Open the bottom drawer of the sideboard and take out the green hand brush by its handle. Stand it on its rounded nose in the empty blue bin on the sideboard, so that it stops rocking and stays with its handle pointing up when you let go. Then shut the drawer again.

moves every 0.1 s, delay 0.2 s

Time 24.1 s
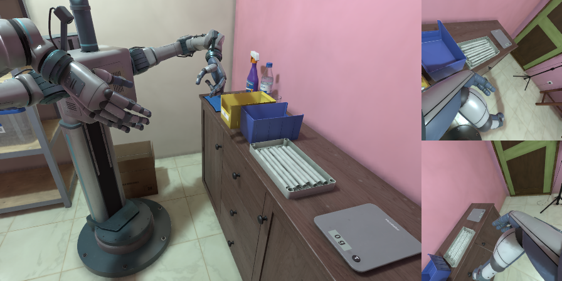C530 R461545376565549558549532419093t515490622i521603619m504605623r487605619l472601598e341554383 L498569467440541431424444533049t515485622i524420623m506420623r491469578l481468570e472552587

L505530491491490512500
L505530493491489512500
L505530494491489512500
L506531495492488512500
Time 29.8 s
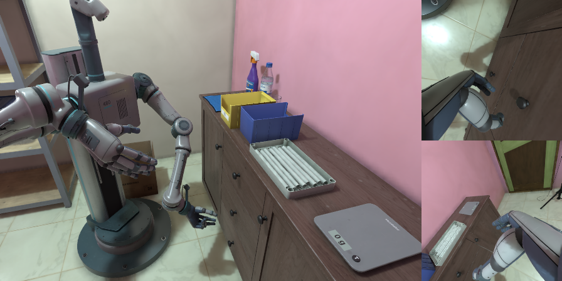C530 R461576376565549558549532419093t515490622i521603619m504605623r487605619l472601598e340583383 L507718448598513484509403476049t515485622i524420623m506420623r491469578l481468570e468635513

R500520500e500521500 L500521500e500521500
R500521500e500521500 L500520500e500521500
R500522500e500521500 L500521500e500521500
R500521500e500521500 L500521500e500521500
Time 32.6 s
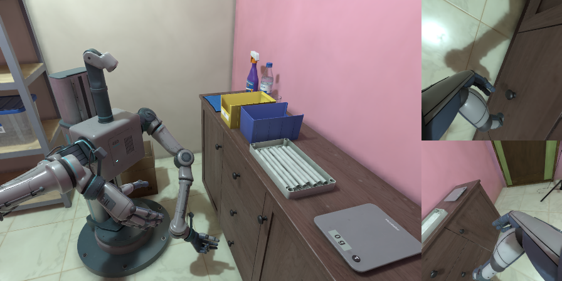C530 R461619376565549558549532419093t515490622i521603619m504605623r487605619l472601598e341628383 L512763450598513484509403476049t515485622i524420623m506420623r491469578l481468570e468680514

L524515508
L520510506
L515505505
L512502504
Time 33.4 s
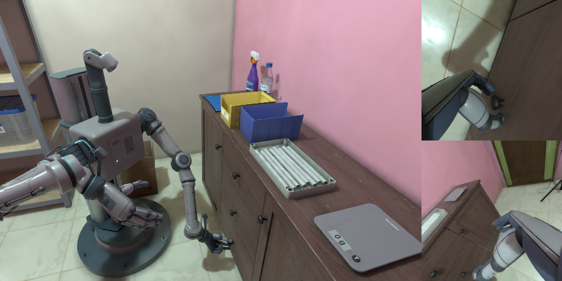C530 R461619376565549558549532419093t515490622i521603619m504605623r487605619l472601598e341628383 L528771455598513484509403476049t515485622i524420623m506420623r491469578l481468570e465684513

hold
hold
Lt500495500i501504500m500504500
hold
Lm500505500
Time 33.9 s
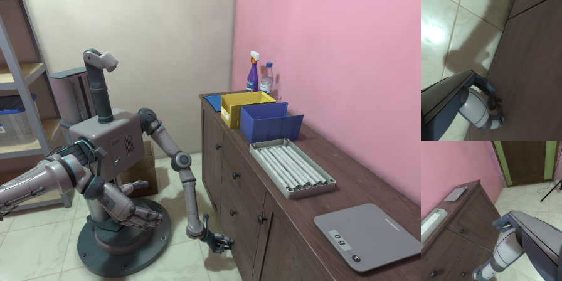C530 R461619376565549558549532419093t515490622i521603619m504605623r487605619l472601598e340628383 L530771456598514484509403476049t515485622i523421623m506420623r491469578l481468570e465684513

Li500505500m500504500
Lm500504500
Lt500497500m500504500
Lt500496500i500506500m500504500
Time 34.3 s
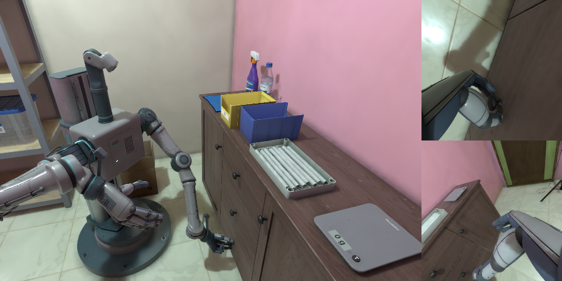C530 R461619376565549558549532419093t515490622i521603619m504605623r487605619l472601598e340628383 L530771456598514484510403476041t515480622i523422623m506426623r491469578l481468570e465684513

Lt500496500m500504500
Lt500496500i500508500m500504500
Lt500501500i501510500m500504500
Li501511500m500504501
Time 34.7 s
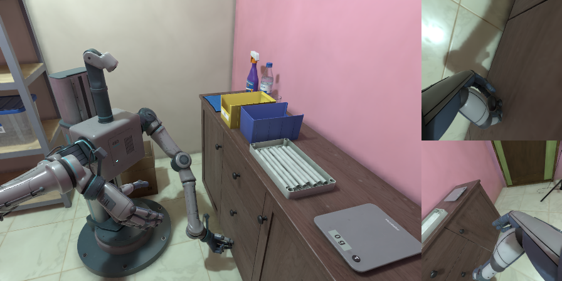C530 R461619376565549558549532419093t515490622i521603619m504605623r487605619l472601598e340628383 L530771456598514484510403476035t515477622i523423623m506431623r491469578l481468570e465684513

Li501513499m500504500
L504498501i500514498m500505500
Li500513498m500506500
Li500509499
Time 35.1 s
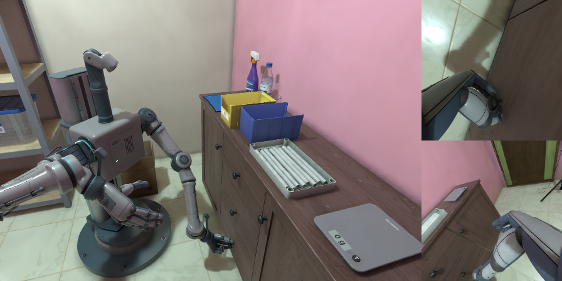C530 R461619376565549558549532419093t515490622i521603619m504605623r487605619l472601598e340628383 L529771456598514484510403476031t515478622i524429624m506436623r491469578l481468570e465684513

Lm501500500
Lm500499499
Li500505499
Li500506499
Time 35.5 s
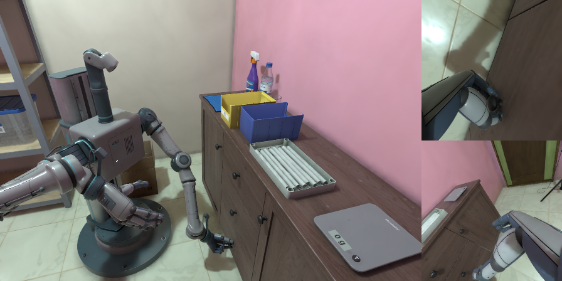C530 R461619376565549558549532419093t515490622i521603619m504605623r487605619l472601598e340628383 L529771455598514484510403476025t515479622i524437623m506439624r491469578l481468570e464684513

hold
Lt500491498i499504499m500503499
Lt502476493i498510497m500510496r500501496l501500498
Lt504464486i497518494m499517492l502501496
Lt504463483i496521492m499518490r501501496
Lt504463483i496521492m499519490r501501496l502500496
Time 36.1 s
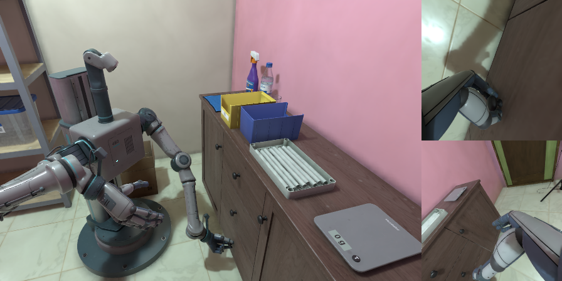C530 R461619376565549558549532419093t515490622i521603619m504605623r487605619l472601598e341628383 L529771456598514484510403476022t515476622i524439623m506439622r491469578l481468570e464684513

Li497520493r500501496l502500496
Lt505465484i500521492r500501496l501500496
Lm499518491r500501496l501501496
hold
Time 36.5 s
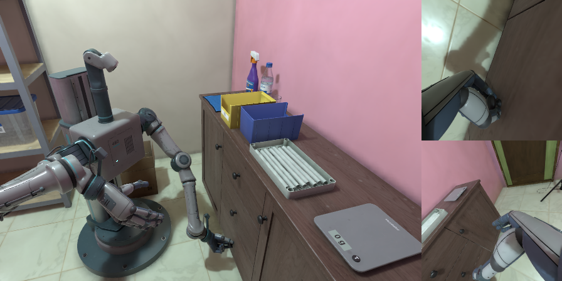C530 R461619376565549558549532419093t515490622i521603619m504605623r487605619l472601598e341628383 L530771456598514484509403476018t514473621i520440622m506441622r492470573l483469564e464684513

L501499500r500501496l500500497
L497499499
L490498497r500501496l500500498
L481499494t504468486i500519493m498517491r500500496l500499498
L471499491t505464483i500521493m498519490
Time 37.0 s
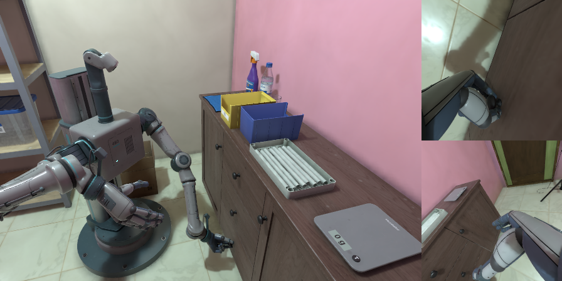C530 R461619376565549558549532419093t515490622i521603619m504605623r487605619l472601598e340628383 L530771456598513484509403476018t515474622i520440622m507440622r492472568l483470559e464684513

L458500488
L451500486r500499498l501500500
L450500487
L451500488
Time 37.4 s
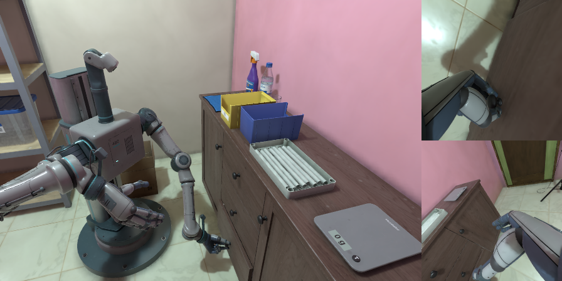C530 R461619376565549558549532419093t515490622i521603619m504605623r487605619l472601598e341628383 L523771453598513484508403475019t516473622i525438623m506439623r492472565l483469557e464684513

L451500488
L451500488
L451500488
L450500489
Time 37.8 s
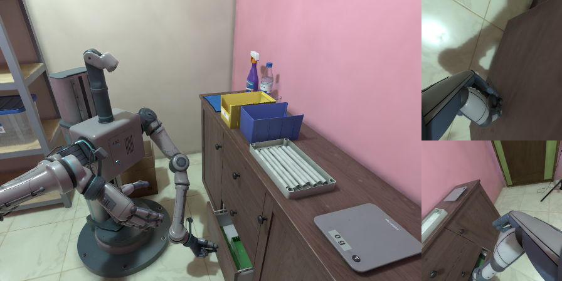C530 R461619376565549558549532419093t515490622i521603619m504605623r487605619l472601598e340628383 L507771449598513484509403476019t517473622i525438623m507439623r492471564l483469556e462685510

L449499488
L450499488e482507489
L452499489
L455499490
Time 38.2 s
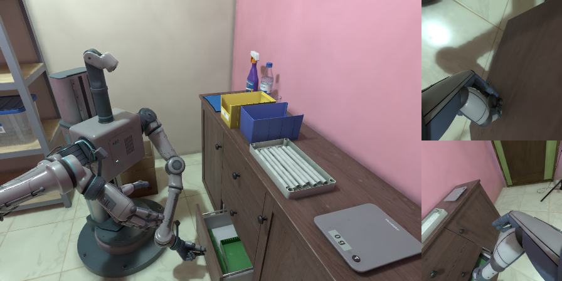C530 R461619376565549558549532419093t515490622i521603619m504605623r487605619l472601598e341628383 L491771444598513484509403476019t517473622i525438623m507439623r492471564l483469556e457686505

L462499492
L469499494
L478499497
hold
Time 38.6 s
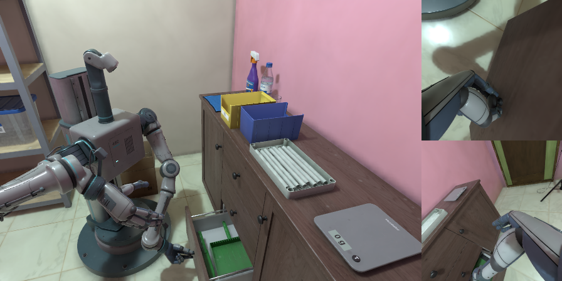C530 R461619376565549558549532419093t515490622i521603619m504605623r487605619l472601598e341628383 L478771440598513484508403475019t517473622i525438623m507439623r492471564l483469556e450688502

hold
Lt502472489i496516495m498515493
Lt500490497i499506499m499505498
Lt500501500i500499500m500499500r500500501
Lt500503500i500497501m501497500r500500501
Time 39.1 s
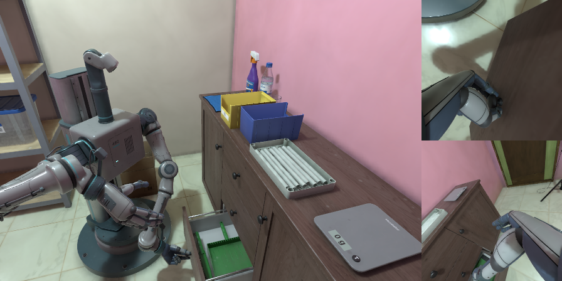C530 R461619376565549558549532419093t515490622i521603619m504605623r487605619l472601598e341628383 L476771440598513484508403475020t517473622i525438623m507439623r492471564l483469556e449688501

Lt500504499i500496500m501496499r500500499
L495500500t499509498i500487499m500487498r499499504l500500506
Lt499508499i499489499m499486498r499499506l499500505
Lt498503500i498493499m499492499l499499509
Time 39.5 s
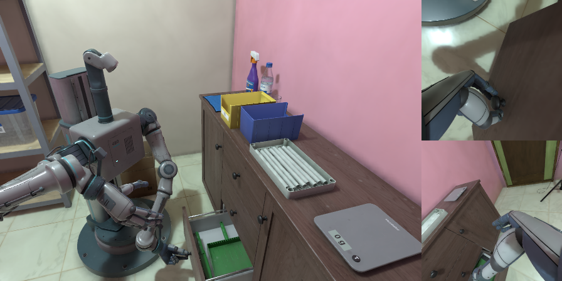C530 R461619376565549558549532419093t515490622i521603619m504605623r487605619l472601598e340628383 L473771440598513484509403475030t517478622i526433623m508433624r493471565l483469557e448688501

L499499499t499501501i498496500m499496500r500499503l500500504
L492498497r500499503l500500506
L484496496r500499503l500500505
L481494496500501499500t500499500r499499503
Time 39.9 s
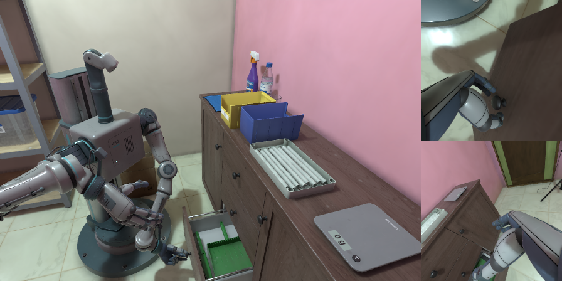C530 R461619376565549558549532419093t515490622i521603619m504605623r487605619l472601598e341628383 L472771439598513484509403475047t515484622i524422623m507422622r492470572l482469564e448688500

L482492496500503499500r499499503
L485488498500507497500l500499502
L489484501501511495500r500500502
L493481504502514494500l500499502
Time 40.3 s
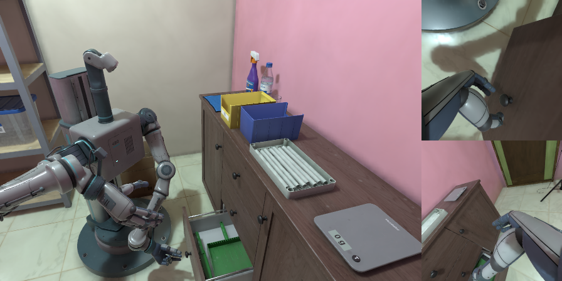C530 R461619376565549558549532419093t515490622i521603619m504605623r487605619l472601598e341628383 L464768437597511480506403475047t515484622i523421623m506421623r491469576l482469569e446688499

L496479506502516493500
L497478506501517492500
L496477506501517492500
L496477506502516492500
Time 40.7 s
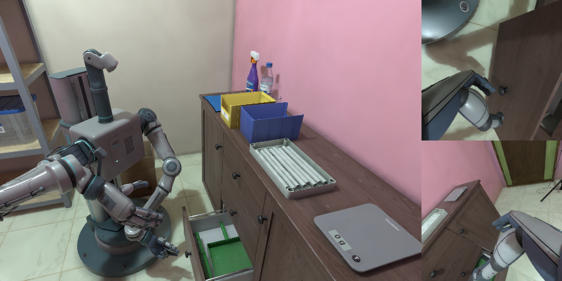C530 R461619376565549558549532419093t515490622i521603619m504605623r487605619l472601598e341628383 L461759438591503459491404474047t515483622i523421623m506421623r491469578l481468570e455683500

L497477506502516492500
L498478506501516492500
L497478505501516492500
L497477505501517492500
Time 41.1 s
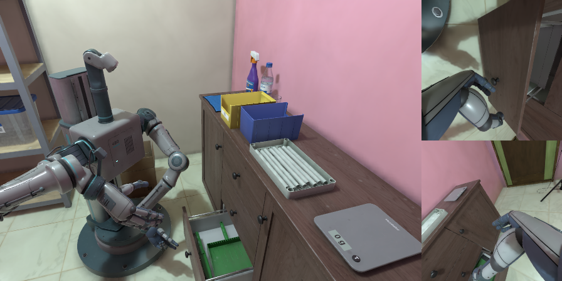C530 R461619376565549558549532419093t515490622i521603619m504605623r487605619l472601598e341628383 L459748440578494437474407476047t515483622i523421623m506421623r491469578l481468570e464674500

L498477505501517493500
L498477505502517493500e513477501
L498477504502517492500e512476501
L499478504502516493500
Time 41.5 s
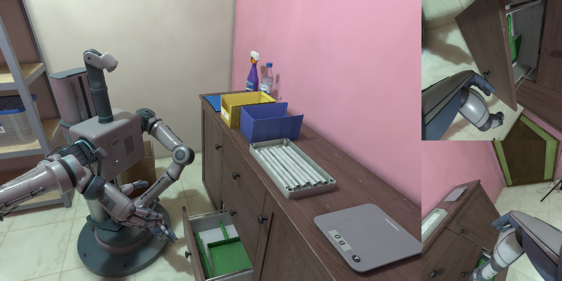C530 R461619376565549558549532419093t515490622i521603619m504605623r487605619l472601598e341628383 L457738441558488419458411483047t515483622i523421623m506421623r491469578l481468570e470664499

L501479505502515494500
L503482506504514494500
L506485507506514495500t500496500i500504500m500504500
L509487508507513496500t500491499r500500498l501500499
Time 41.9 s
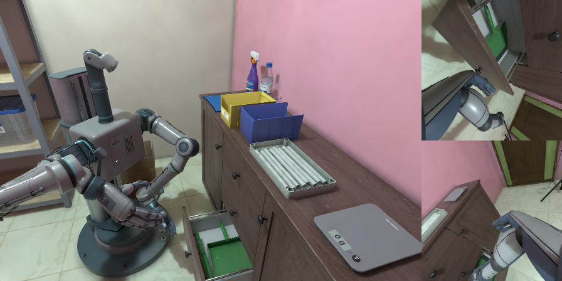C530 R461619376565549558549532419093t515490622i521603619m504605623r487605619l472601598e341628383 L456728443535487407446416492047t515483622i523421623m506421623r491469578l481468570e476653500

L511489509509511497500t500497500r500500499l501500500
L514492510511509498500t501489498i500507500m500506499r500500498l501500499
L517496511513508499500t500502500i500501500m500500501r500500501l500499501
L520498512515507500500i500499500m500499501
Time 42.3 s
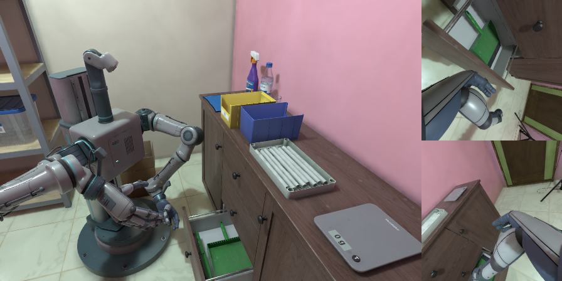C530 R461619376565549558549532419093t515490622i521603619m504605623r487605619l472601598e341628383 L459723447517498401440420492037t515478622i523425623m506425623r491469578l482468570e481640506

L523500513516506500500
L524502514517506501500m500499500
L525504514518505501500r500500499
L525504513518505501500
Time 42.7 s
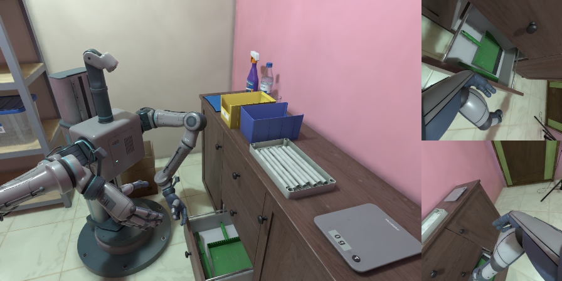C530 R461619376565549558549532419093t515490622i521603619m504605623r487605619l472601598e341628383 L468724452507520402438424480038t515479622i524425623m506425623r491469579l481467570e485626515

L525504512518505501500
L525505512518506501500
L523505510517507501500
L521506507515508502500
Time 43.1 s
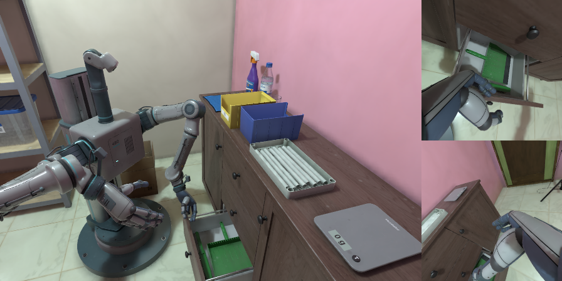C530 R461619376565549558549532419093t515490622i521603619m504605623r487605619l472601598e341628383 L479726458499546411437430465039t515479622i524425623m506425623r491468578l481467570e483613520

L520507504513510503500
L518507502511511504500
L516508500510513504500
L514509498508514505500
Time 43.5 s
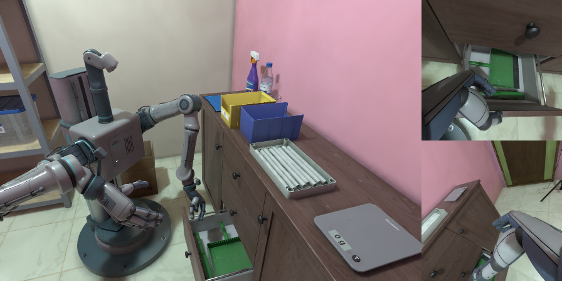C530 R461619376565549558549532419093t515490622i521603619m504605623r487605619l472601598e341628383 L488730461486563423434436460039t515479622i524425623m506425623r491468578l481467570e478605516

L513510496507516506500
L512510495506516507500
L511511494505516507500
L510511493505516507500
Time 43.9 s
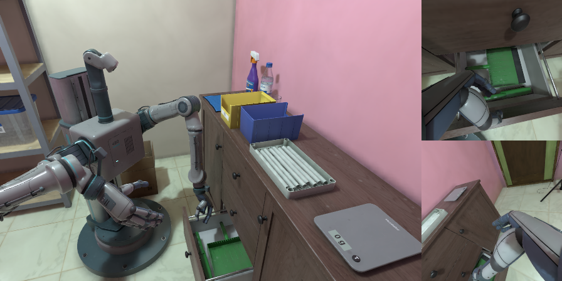C530 R461619376565549558549532419093t515490622i521603619m504605623r487605619l472601598e341628383 L493734460465569437431435467039t515479622i524425623m506425623r491468578l481467570e477605513

L509510493505516506500
L507507495504512505500
L505505497502508503500
L503503498501504501500
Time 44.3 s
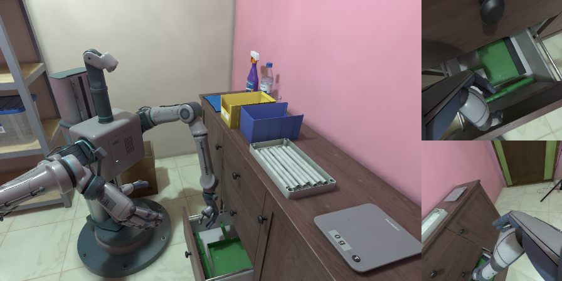C530 R461619376565549558549532419093t515490622i521603619m504605623r487605619l472601598e341628383 L497738458445569453431430478039t515479622i524425623m506425623r491468578l481467570e479612511

hold
L500500500
hold
L500501501
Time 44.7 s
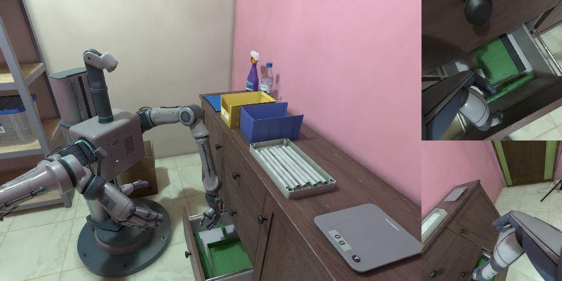C530 R461619376565549558549532419093t515490622i521603619m504605623r487605619l472601598e341628383 L497739458441568457432429481039t515479622i524425623m506425623r491468578l481467570e480615510

L499508503
L498518505
L496529508499499500500
L495536510
L495540511499499500500
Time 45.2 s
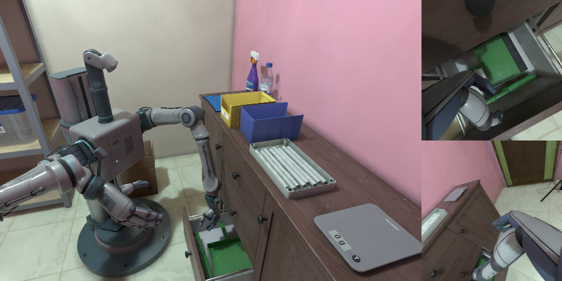C530 R461619376565549558549532419093t515490622i521603619m504605623r487605619l472601598e341628383 L497743459441568457432429481039t515479622i524425623m506425623r491468578l481467570e481618510

L495539510
L495537510
L495534508499499499500
L494525503
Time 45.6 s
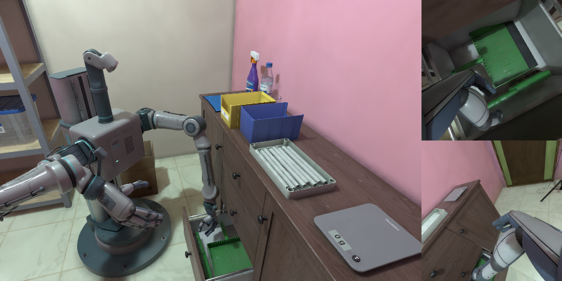C530 R461619376565549558549532419093t515490622i521603619m504605623r487605619l472601598e341628383 L495759463442568455432429481039t515479622i524425623m506425623r491468578l481467570e484632512

L494516499
L494511497
L494510497
L494509495
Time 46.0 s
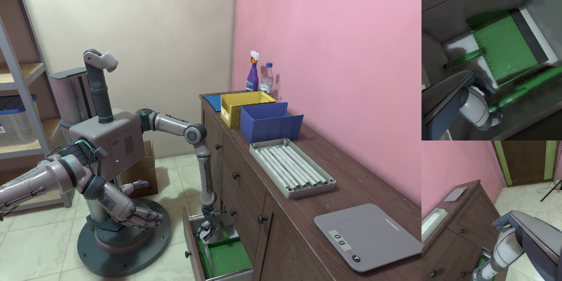C530 R461619376565549558549532419093t515490622i521603619m504605623r487605619l472601598e341628383 L493771465442568454432429481039t515479622i524425623m506425623r491468578l481467570e485642513

L493508494
L493508495
L494507496
L496504497
